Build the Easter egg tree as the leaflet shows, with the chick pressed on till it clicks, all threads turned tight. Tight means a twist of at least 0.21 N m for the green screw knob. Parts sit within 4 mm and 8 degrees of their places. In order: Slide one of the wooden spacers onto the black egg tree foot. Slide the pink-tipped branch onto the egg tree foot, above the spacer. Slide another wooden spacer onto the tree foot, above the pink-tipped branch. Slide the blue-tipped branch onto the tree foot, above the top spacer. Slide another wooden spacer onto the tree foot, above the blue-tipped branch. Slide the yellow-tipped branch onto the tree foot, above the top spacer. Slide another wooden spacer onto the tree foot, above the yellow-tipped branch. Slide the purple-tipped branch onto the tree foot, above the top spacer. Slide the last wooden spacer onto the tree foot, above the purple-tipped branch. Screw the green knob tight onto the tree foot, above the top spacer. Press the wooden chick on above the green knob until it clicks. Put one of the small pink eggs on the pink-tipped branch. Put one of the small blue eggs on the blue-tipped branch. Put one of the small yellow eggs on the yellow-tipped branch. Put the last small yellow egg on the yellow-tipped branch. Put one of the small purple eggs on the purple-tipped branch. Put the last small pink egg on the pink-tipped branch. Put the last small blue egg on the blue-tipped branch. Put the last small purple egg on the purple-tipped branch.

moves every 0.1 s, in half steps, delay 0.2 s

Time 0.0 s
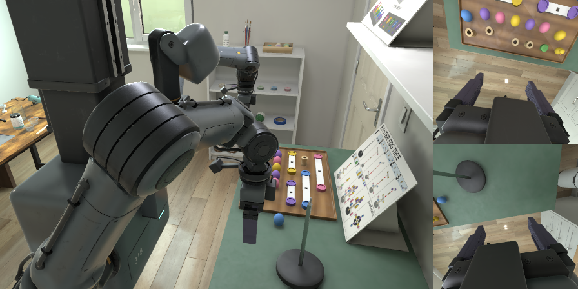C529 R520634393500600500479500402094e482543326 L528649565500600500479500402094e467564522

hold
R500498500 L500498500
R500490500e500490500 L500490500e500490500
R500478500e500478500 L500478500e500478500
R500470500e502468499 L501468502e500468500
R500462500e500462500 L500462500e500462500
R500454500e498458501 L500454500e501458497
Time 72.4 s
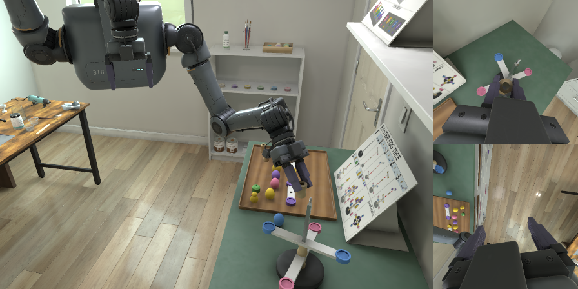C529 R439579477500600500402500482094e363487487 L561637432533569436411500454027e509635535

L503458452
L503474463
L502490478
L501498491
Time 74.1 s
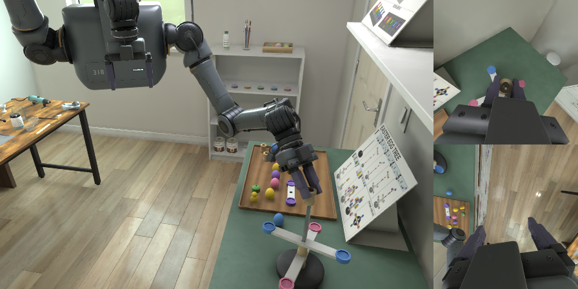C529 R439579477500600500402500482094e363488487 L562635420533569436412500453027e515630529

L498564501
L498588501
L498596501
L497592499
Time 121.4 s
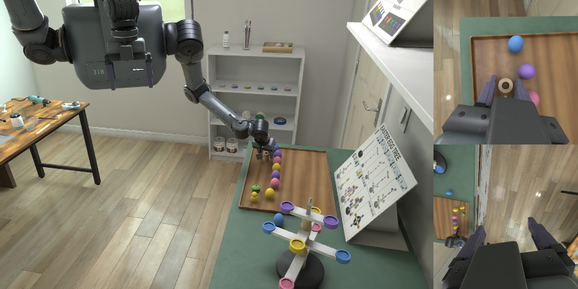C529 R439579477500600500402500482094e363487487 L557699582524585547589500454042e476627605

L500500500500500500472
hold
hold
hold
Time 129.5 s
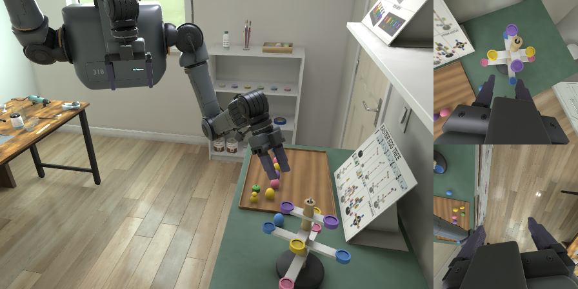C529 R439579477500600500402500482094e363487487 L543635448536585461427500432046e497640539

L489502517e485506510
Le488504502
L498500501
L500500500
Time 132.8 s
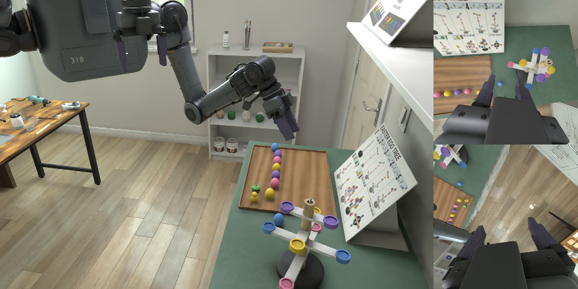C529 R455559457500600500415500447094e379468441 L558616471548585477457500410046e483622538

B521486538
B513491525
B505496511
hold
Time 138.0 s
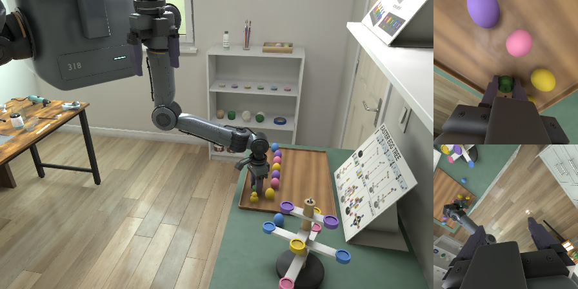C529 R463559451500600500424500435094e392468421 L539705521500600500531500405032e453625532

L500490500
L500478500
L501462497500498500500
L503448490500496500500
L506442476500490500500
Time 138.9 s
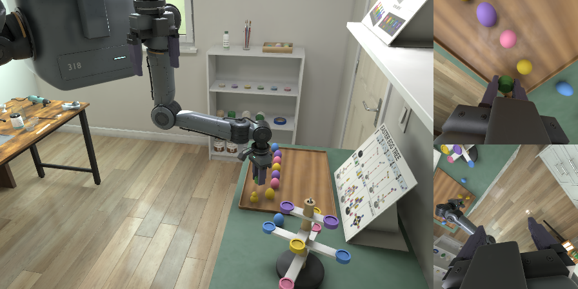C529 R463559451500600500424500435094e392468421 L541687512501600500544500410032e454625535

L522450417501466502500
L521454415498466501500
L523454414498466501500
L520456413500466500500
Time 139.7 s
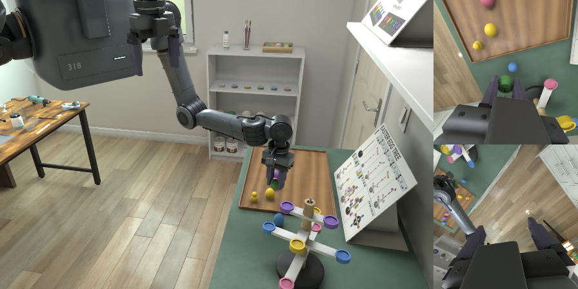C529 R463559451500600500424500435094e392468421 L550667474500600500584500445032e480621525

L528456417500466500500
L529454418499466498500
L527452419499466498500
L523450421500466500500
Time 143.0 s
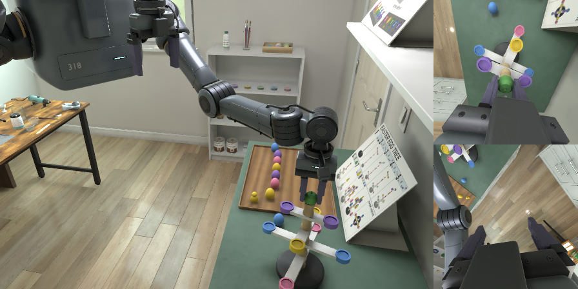C529 R463559451500600500424500435094e392468421 L561639422500600500587500451032e500592485

L499504498500610500500
L499504498500610500500
L499504498500612500500
L499504498500612500500
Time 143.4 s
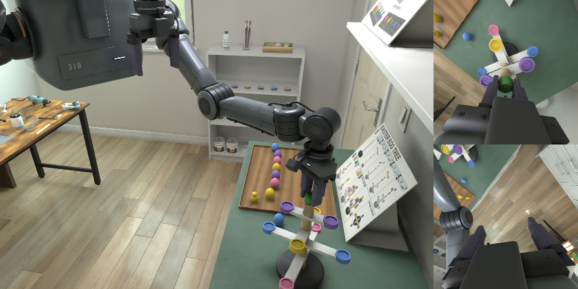C529 R463559451500600500424500435094e392468421 L561639422500600500523500403032e499595487

L500504500500610500500
L500504500500610500500
L500504500502610499500
L500504500502610499500
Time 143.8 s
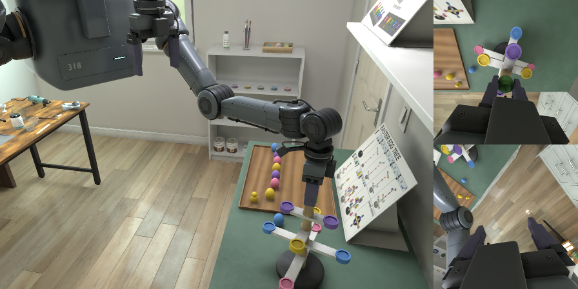C529 R463559451500600500424500435094e392468421 L561639422500600500442500418032e500594487

L500504500500610500500e518480495
L500504500500610500500
L500504500502610499500
L500504500502610499500
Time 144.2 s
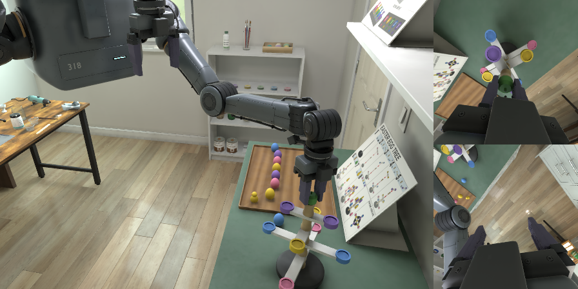C529 R463559451500600500424500435094e392468421 L561639422500600500401500488032e503591486

L500504500500610500500
L500504500500610500500
L500504500500610500500
L500504500500610500500
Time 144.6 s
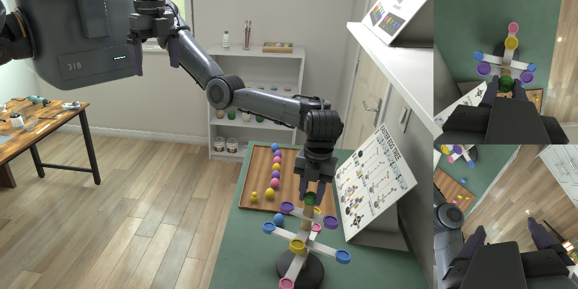C529 R463559451500600500424500435094e392468421 L561639422500600500425500566032e508584485

L502504499500610500500
L502504499500610500500
L500504500499610498500
L500504500499610498500
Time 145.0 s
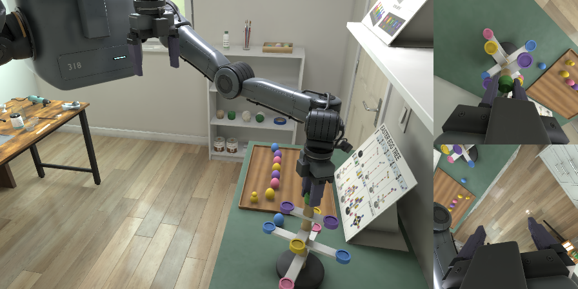C529 R463559451500600500424500435094e392468421 L561639422500600500499500600032e514575485

L502504499500610500500
L502504499500602500500e506486498
L502504499500586500500
L502504499500560500510
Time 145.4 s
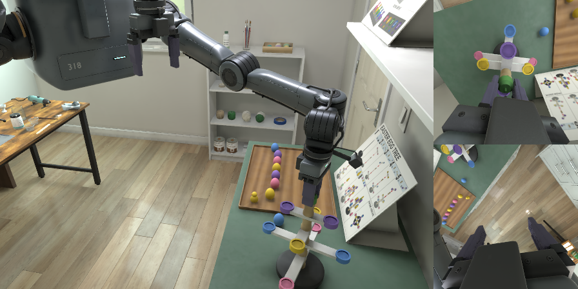C529 R463559451500600500424500435094e392468421 L561640422500600500572500570032e517570485

L502504499500528500500
hold
hold
L500500500
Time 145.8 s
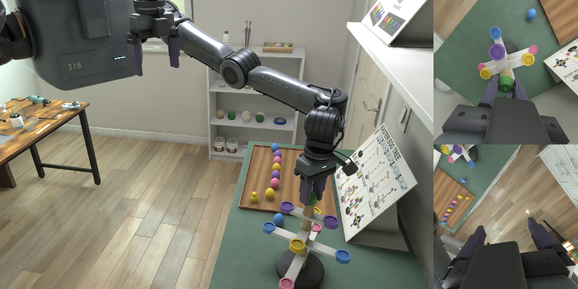C529 R463559451500600500424500435094e392468421 L561640422499600500588500548042e517568484

hold
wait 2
L500500500500472500500
L500500500500440500500
L500500500500416500500
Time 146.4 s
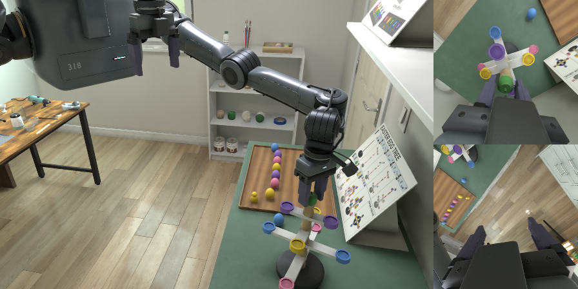C529 R463559451500600500424500435094e392468421 L561640422500600500588500548042e517568484

L500500500500398500500
L500500500500392500500e486530503
L500500500500392500500
L498502501502392499500
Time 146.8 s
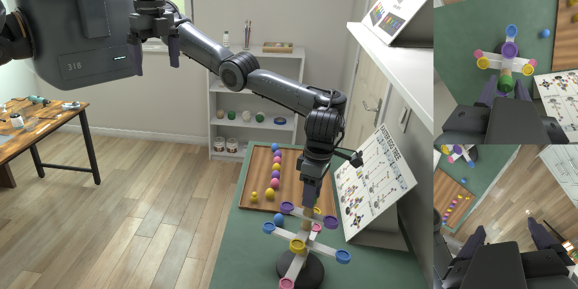C529 R463559451500600500424500435094e392468421 L561640422500600500535500594042e516573485

L500500500502392499500
L500500500500392500500
L500502500499392498500
L500502500499392498500
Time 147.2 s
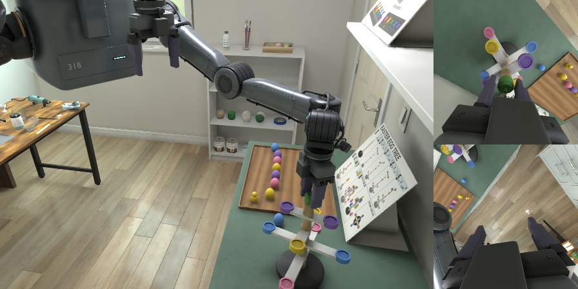C529 R463559451500600500424500435094e392468421 L561640422500600500454500589042e511580485

L500500500500392500500
L500498500500392500500
L500500500500392500500
L498502501500392500500
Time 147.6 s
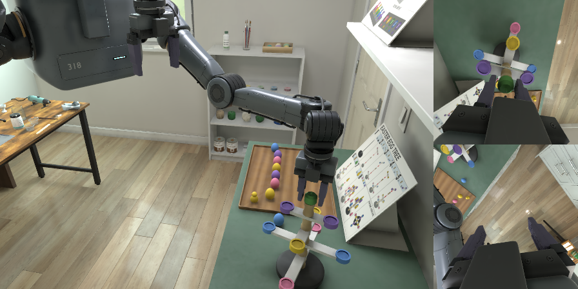C529 R463559451500600500424500435094e392468421 L561640422500600500403500525042e505588486

L500500500500392500500
L499500498499394498500
L499500498502394499500
L500500500500392500500
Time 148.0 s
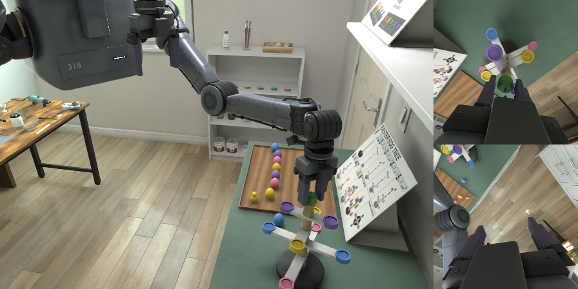C529 R463559451500600500424500435094e392468421 L561640422500600500417500444042e501593487

L502500499499392498500
L498502501500394500500
L500498500500394500500
L502498499500392500500
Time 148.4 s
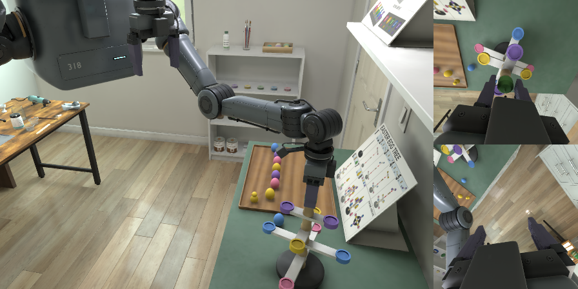C529 R463559451500600500424500435094e392468421 L561640422500600500486500401042e499595487

L500500500500392500500
L500500500500392500500
L500500500502392499500
L500500500502394499500
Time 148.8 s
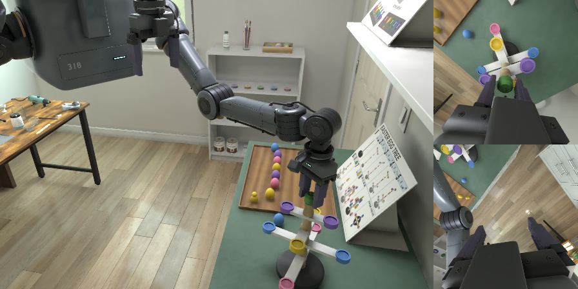C529 R463559451500600500424500435094e392468421 L561640422499600500564500423042e499594486

L500500500499394498500
L500500500499392498500
L500500500500392500500e504480483
L500498500500392500500
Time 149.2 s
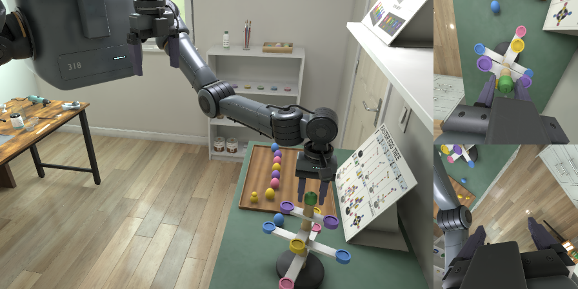C529 R463559451500600500424500435094e392468421 L561640422500600500600500496042e500590483

L500498500500396500500
L502500499500410500500
L500500500502430499500
L498500501503462501500
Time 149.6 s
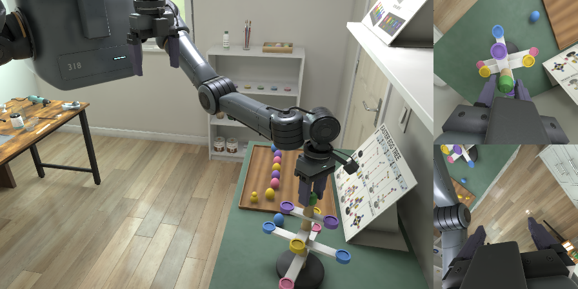C529 R463559451500600500424500435094e392468421 L561639422500600499578500563042e501586480

L500500500500488500500
hold
L500500500500502500475
hold
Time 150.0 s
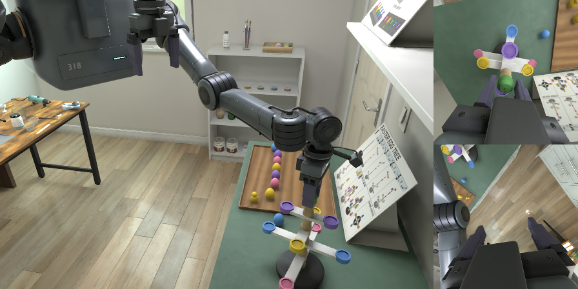C529 R463559451500600500424500435094e392468421 L561640422500600500552500585042e500582477

hold
hold
hold
hold
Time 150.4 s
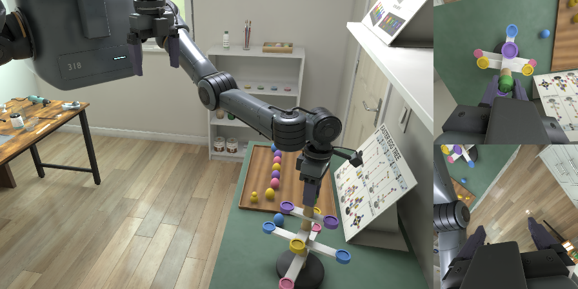C529 R463559451500600500424500435094e392468421 L561640422500600500553500585032e501582477

L500500500500504500500
L500500500500528500500
L500500500500558500500e501524519
L500500500500584500500
L500500500500602500500
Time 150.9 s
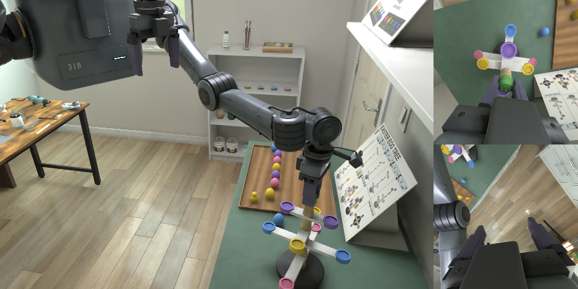C529 R463559451500600500424500435094e392468421 L561640422500600500565500576032e501585479

L500500500500608500500
L500500500500608500500
L500500500500608500500
L500500500500608500500
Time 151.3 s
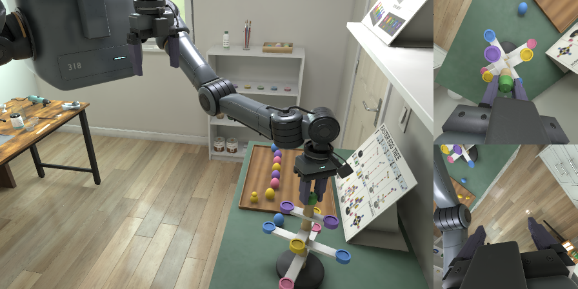C529 R463559451500600500424500435094e392468421 L561640422500600500600500509032e500591484

L500500500502608499500
L500500500502608499500
L500500500500608500500
L500500500500608500500
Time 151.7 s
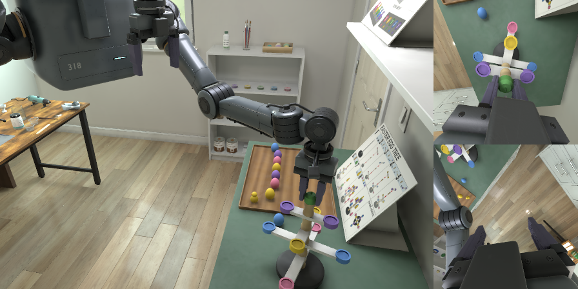C529 R463559451500600500424500435094e392468421 L561640422500600500573500432032e499594486

L500500500500608500500
L500500500501608502500
L500500500501608502500
L502500499500608500500
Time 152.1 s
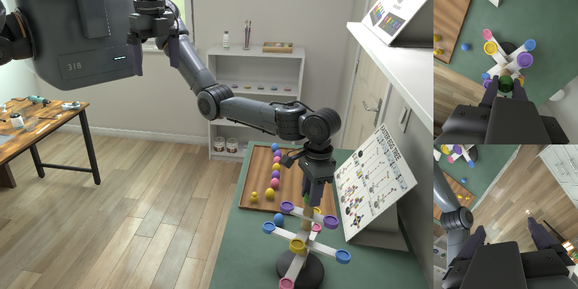C529 R463559451500600500424500435094e392468421 L561640422500600500498500400032e499595487

L502500499500608500500
L502500499500606500500
L502500499500606500500e517480494
L500502500500608500500
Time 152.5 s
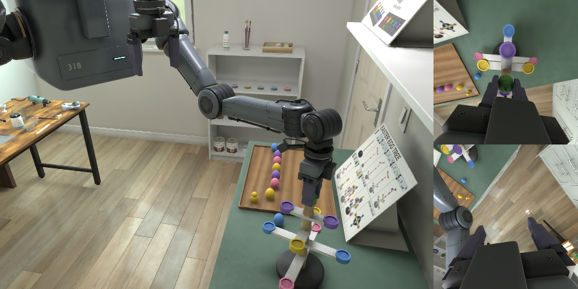C529 R463559451500600500424500435094e392468421 L561640422500600500424500435032e501593487

L500502500500608500500
L500502500500608500500
L500502500500608500500
L500502500500608500500
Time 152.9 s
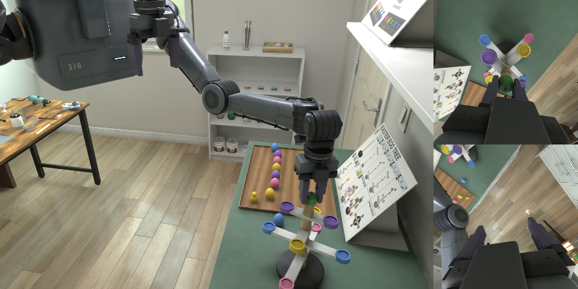C529 R463559451500600500424500435094e392468421 L561640422500600500401500512032e505588486

L499502498500608500500
L500502500500608500500
L500502500500606500500
L500502500500606500500
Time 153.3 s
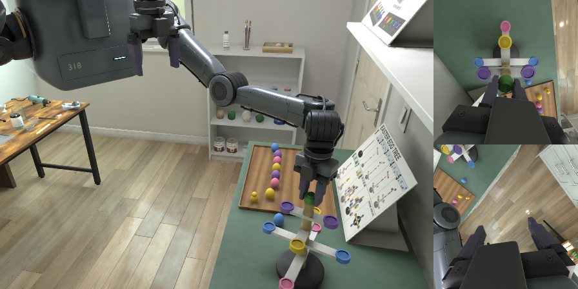C529 R463559451500600500424500435094e392468421 L561640422500600500443500582032e511580485

L500502500500608500500
L500502500500608500500
L500502500500608500500
L500502500500606500500
